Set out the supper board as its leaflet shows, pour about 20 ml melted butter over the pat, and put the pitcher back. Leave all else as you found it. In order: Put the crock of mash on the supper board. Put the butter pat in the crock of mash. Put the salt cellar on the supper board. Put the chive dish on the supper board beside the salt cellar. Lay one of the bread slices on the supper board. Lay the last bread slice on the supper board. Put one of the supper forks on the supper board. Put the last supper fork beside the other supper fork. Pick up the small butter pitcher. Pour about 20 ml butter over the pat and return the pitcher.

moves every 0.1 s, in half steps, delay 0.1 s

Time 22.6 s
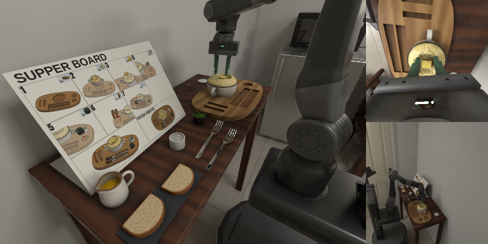C533 R538564436498600504404497528035e582468359

R441512392509424507500
R439514390509422505509
R440514388509422505500
R438516387507422507508
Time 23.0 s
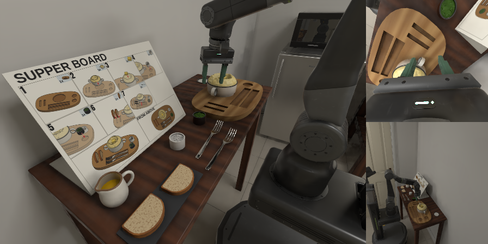C533 R527566416492599508402494479058e588467351

R438516387507420507500
R438516387507420507500
R438518385507420507500
R438518385507422507500
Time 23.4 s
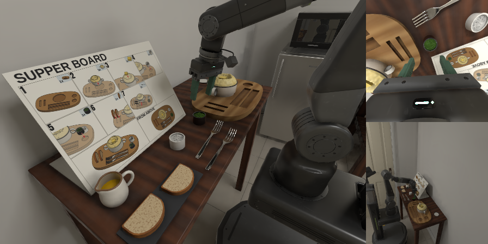C533 R512570389482598507437494423066e594467348

R438520385507422507500
R439522390507424507500
R450524405507434507500
R461522425505448505500
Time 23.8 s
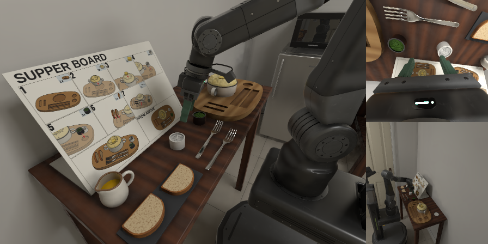C533 R500575365476597501488498401066e589467349

R476522453502468502500
R487522478500484502500
R495518493
R500512498
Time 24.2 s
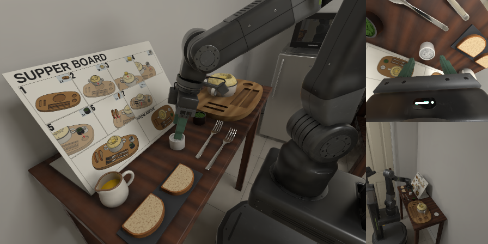C533 R495579357474597498508501400066e584468348

R500506500
R500504502
hold
hold
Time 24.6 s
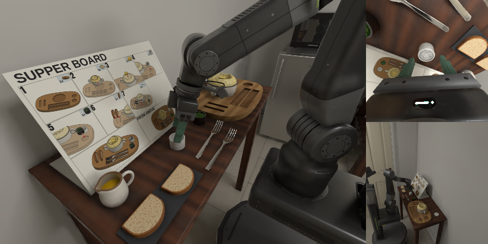C533 R495581357474597498509500400066e583468348

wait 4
R502500502
hold
hold
hold
R500500500500500500493
hold
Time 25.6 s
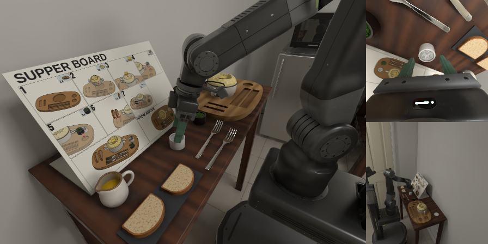C533 R495581357474597498509500400066e583468348

hold
hold
R502502500
R502506500
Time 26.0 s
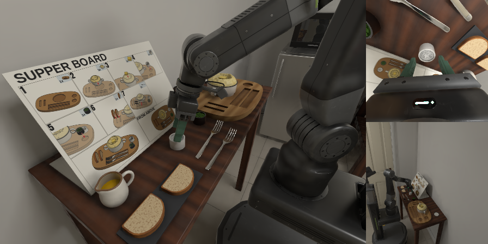C533 R495581357474597498509500400059e583468348

R500514500
R500520500
R502524500
R502524500
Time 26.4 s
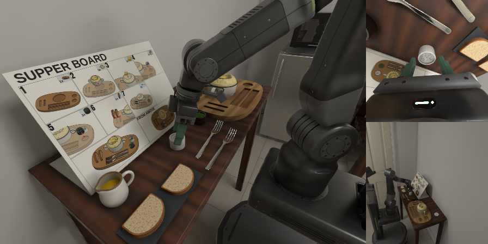C533 R495584357474597498509500400059e581468348

R500520502
R500512502
R502506500500500500474
R502504500
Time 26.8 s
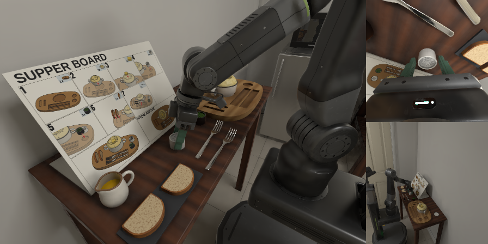C533 R495588357474597498509500400059e577468348

R500502500
hold
hold
hold
hold
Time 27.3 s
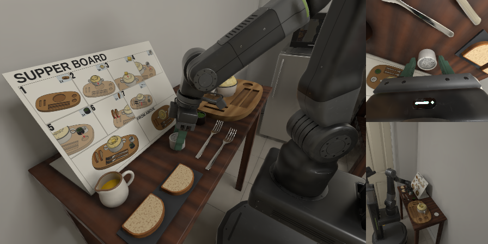C533 R495589357474597498509500400059e577469347

hold
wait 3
R502496500
R502490502
R503484504500502500500
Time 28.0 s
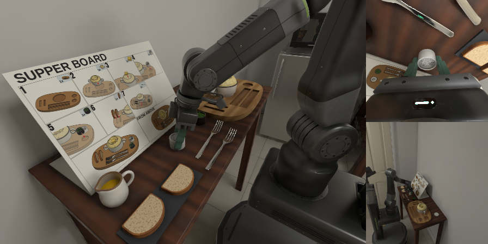C533 R495588357474597498509500400047e577468348

R510474515500508500500
R516464532500516500500
R529462554500526500500
R539464573500534500500
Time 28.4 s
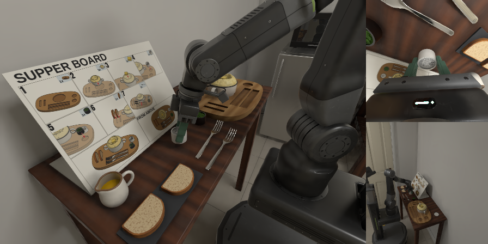C533 R497583360474597499503500400047e582468348

R549464589500542500500
R556464602500548500500
R561464610502554500500
R564464615502556498500
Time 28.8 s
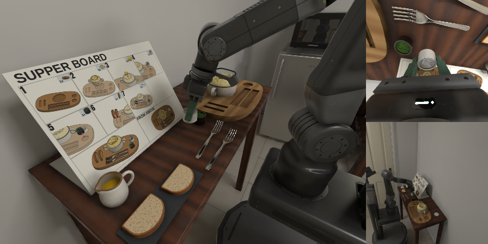C533 R507576378475597506474499404047e594467349

R566464617502556498500
R566466617502556498500
R566466617502558498500
R566464617500558498500
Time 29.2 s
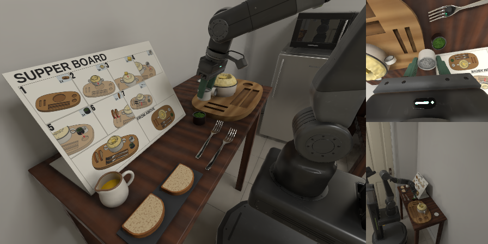C533 R522567406480597517433499426047e597468346

R568466619500558498500
R568470619502558498500
R568478617502558498500
R568484617502558498500
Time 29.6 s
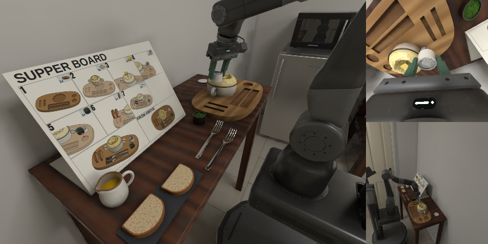C533 R534561428488597522411499455047e593467348

R570494620502558498500
R570504620500558498500
R568516617500558498500
R567528611502556498500
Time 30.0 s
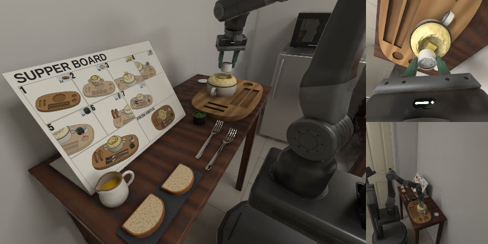C533 R551560456500597525400500501047e582469365

R560546600502552498500
R551560587502544500500
R536566563502532500500
R525562539502520498500
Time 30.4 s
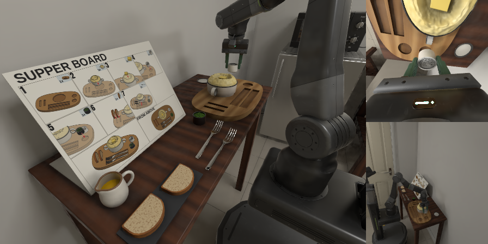C533 R561569475508597523406500533047e577473380

R512548520502510498500
R503534506500504500500
R500520498
R500510498
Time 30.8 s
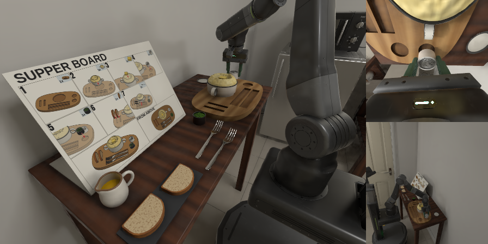C533 R565580481511597523409500542047e575477389

R500504498
hold
hold
hold
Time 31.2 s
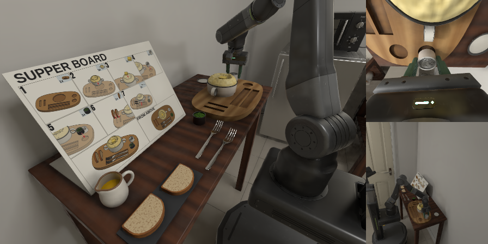C533 R565581481511597523409500542047e574477390

hold
hold
hold
R499498494
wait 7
R501500496
R501502496
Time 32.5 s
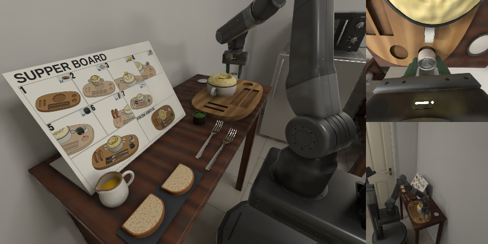C533 R565581480511597523409500542047e574477389

R501502496
R499504496
R499508496
R500510498
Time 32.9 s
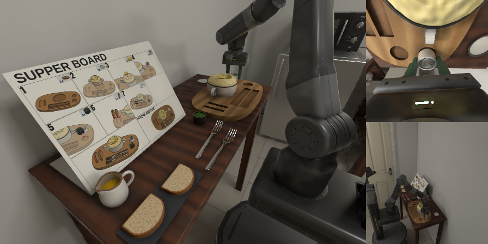C533 R565582480511597523409500542047e574477390

R500510498
R500510498
R501508496
R500506498
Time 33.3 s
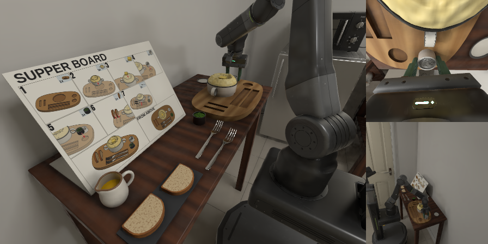C533 R565585480511597523409500542047e574478391

hold
hold
hold
R501498496502500500514
R501498496502500500511
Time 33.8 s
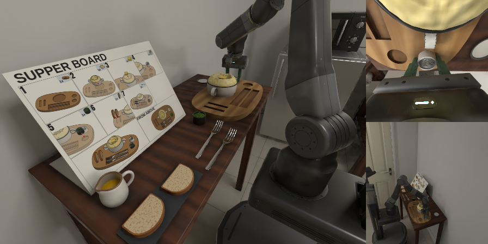C533 R565586480511597523409500542047e574478391

hold
hold
hold
hold
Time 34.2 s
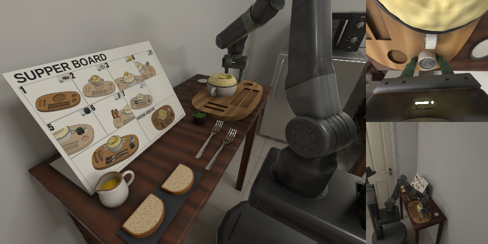C533 R565586480511597523409500542058e574478391

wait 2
R500494498
R499486496
R495472489
R492458483498502500500
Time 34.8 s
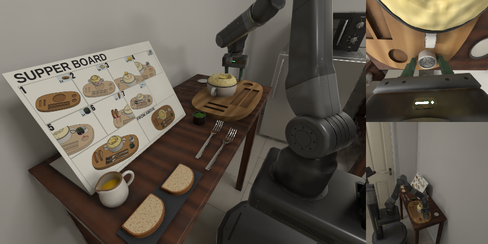C533 R564583479511597523409500542058e574477389

R484446468496502501500
R474440452496504503500
R466438435493506507500
R456442418489508509500
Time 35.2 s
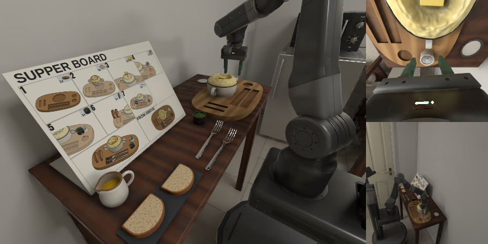C533 R560572471510597520410500545058e576474382

R448452405487510510504
R441464394485512510500
R436480385482514512507
R432496381482514512500
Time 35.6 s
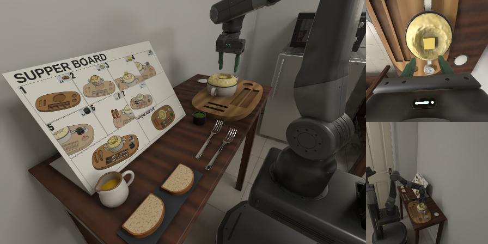C533 R547563448503600509415498553065e581469365

R431510378482514512500
R431520378482514512500
R433528379480512514503
R432532381480512514500
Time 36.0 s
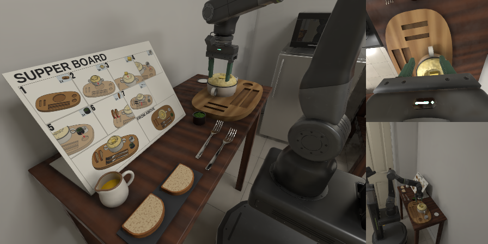C533 R534566425496600499420498560068e583468358

R432534383482514514500
R432534383482514514500
R441534394484512512500
R452532415487510510500
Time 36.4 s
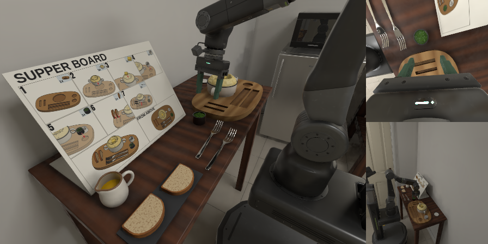C533 R520573400486598487426499568068e586468353

R467528441489508507500
R482524467
R492522487
R497516496
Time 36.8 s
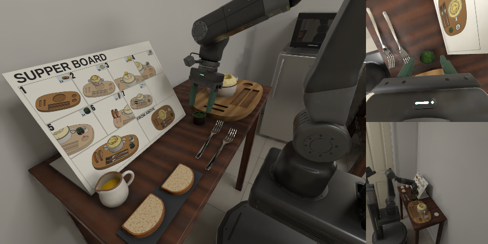C533 R514579390482597482430500571068e584468353

R500510500500500502500
R500504500
hold
hold
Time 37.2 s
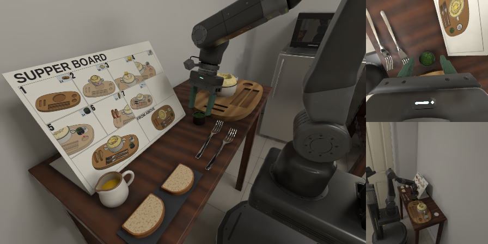C533 R514581389481597482430500571068e583468353

hold
hold
R502500500
R502500502
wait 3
R500500500500500500492
hold
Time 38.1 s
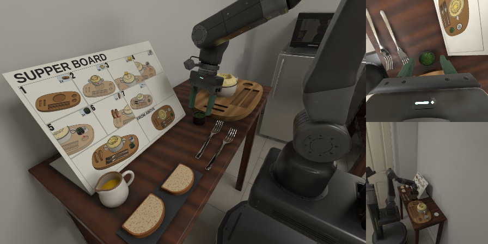C533 R514581390481597482430500571068e583468354

hold
R502500500
R502504500
R502508500
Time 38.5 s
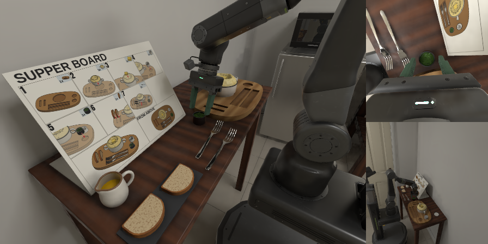C533 R514581390482597482429500571060e583468354

R500514500
R500520500
R502524500
R502524502
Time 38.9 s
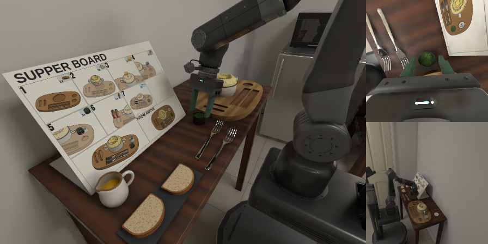C533 R514584390481597482430500571060e581468355

R500520502
R500514500
R500506498500500500473
R500502498
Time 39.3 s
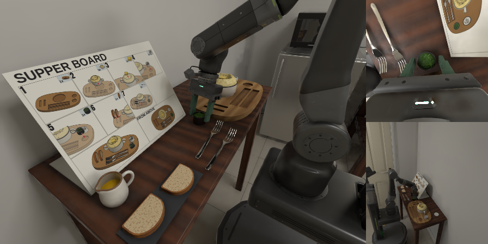C533 R514588390482597482429500571060e577469356

R502502500
hold
R500500500
hold
